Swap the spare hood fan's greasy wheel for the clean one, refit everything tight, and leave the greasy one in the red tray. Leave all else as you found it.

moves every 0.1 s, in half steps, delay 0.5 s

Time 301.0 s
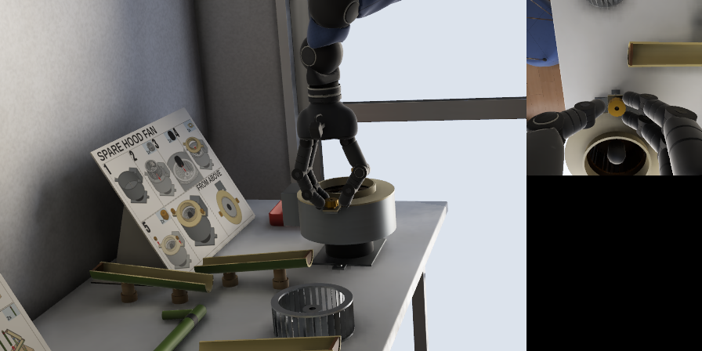C515 R525612639500600500408500540018t500480675i515520677m485521677e618499689

Rt500514494i500489496m500486495
R501498498502494501500i500490497
R501498498502460501500e501496498
R501498498500424500500t500515494m500486495
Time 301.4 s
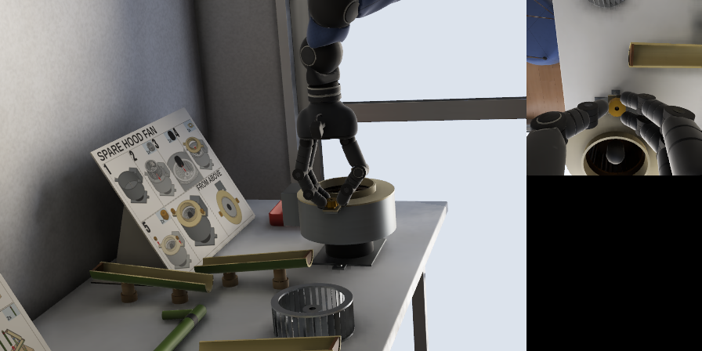C515 R525612639500600500407500537013t500482675i515516677m485520677e618499689

R500498500500408500500t500518492i500488495m500484494e503486492
R500498500500404500500t500520491i500486495m500482493
R500498500500404500500t500521491m500482493e500484490
R498498499500404500500m500481493
R498498499500406500500m500482493e500484490
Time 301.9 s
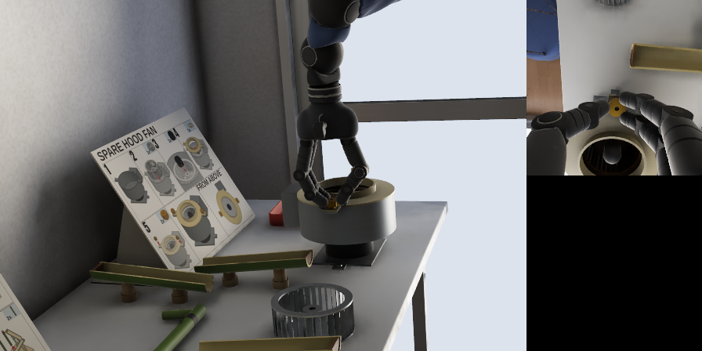C515 R525612639500600500402500518012t500482675i515516677m485519677e618498689

R498498499500406500500
R497498498500404500500t500519491i500489495m500483493e499484487
R497498498500404500500t500518492i500489496m500484494
R496498495500404500500i500490496m500485494e496484488
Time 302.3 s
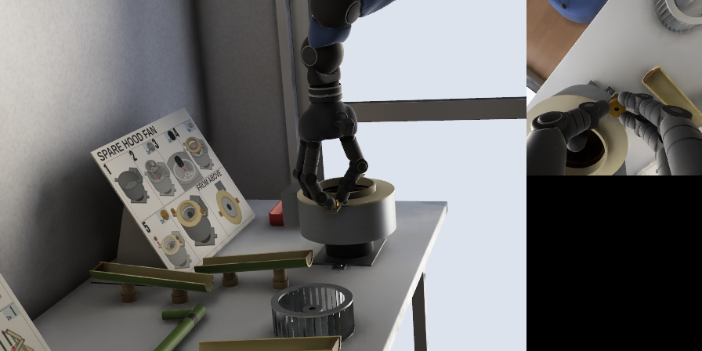C515 R525612640500600500414500449011t500482675i515514677m485519677e619494686

R496498495500402500500t500517493
R496498495500400500500e498482486
R497498493499400502500
R497498493500400500500e499482484
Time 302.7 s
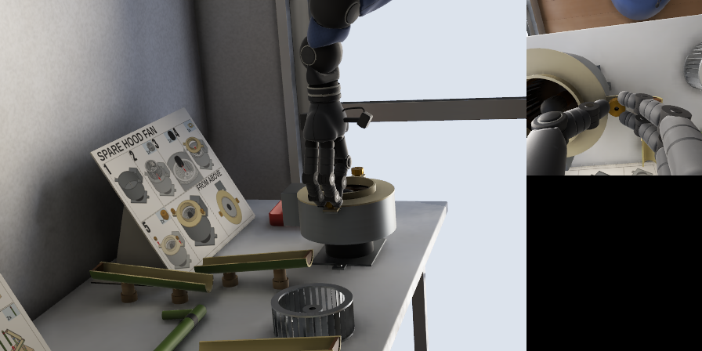C515 R525612640500600500467500405011t500482675i515514677m485518677e619489683

R499498492500400500500
R499498492500400500500t500517493i500491497m500486495e497480480
R499498492498400499500m500487495
R500498490498400499500e497478480
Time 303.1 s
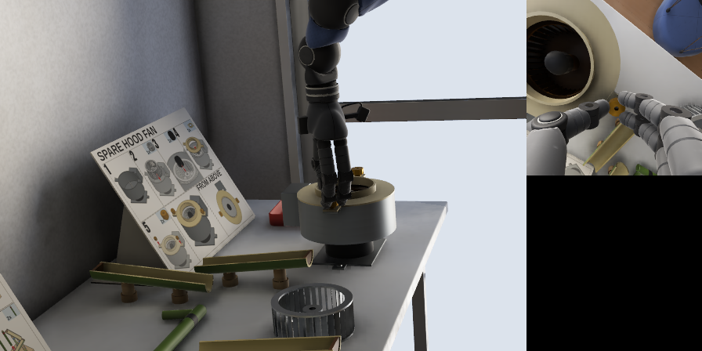C515 R524612641500600500539500408012t500482675i515515677m485518677e618485680

R501498491498402499500t500516493i500491496e498480482
R503498490500400500500e497480480
R504498491500400500500e497480480
R504498491500402500500e497480480
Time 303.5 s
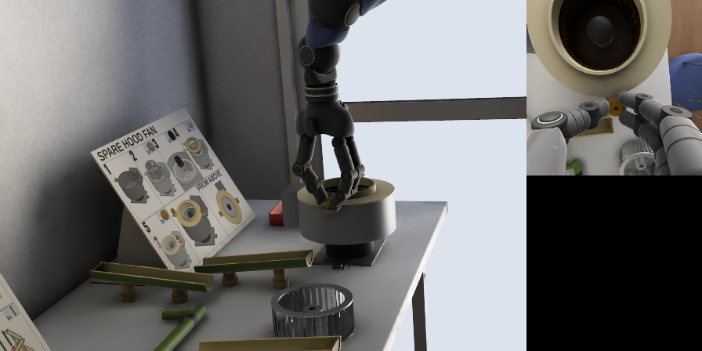C515 R523612640500600501591500459012t500482675i515515677m485518677e618479675

R505498493498402499500e498482479
R505498493498400499500e496480478
R506498495500400500500e496480478
R505498496500412500500i500488496m500486495
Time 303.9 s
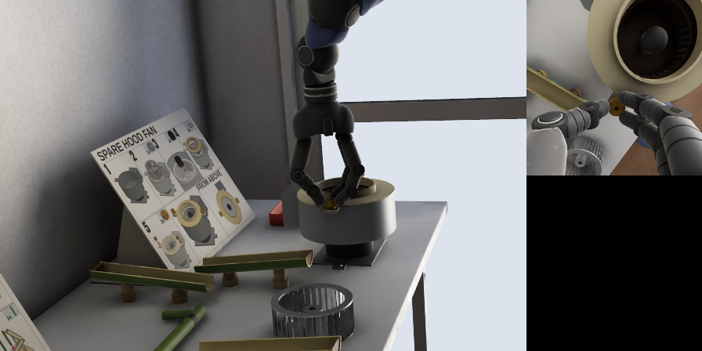C515 R523612640500600501595500532012t500482675i515516677m485518677e617474670

R505498496500446500500e497502498
R502498497500480500500t500510496i500492497m500491497e498516513
R502500497500494500500t500502499i500498499m500498499e498522520
R502500497501508498500t500499500i500501500m500501500e497534535
